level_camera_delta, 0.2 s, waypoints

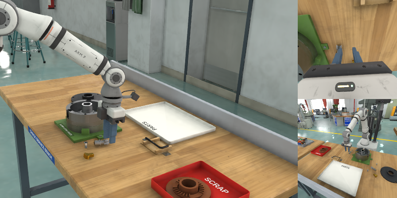R -117 537 1050, -6 100 -4, 57 0 -82, 32. Camera 580, 1 35 94, 100 -4 0

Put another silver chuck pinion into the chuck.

R492500514500511500500
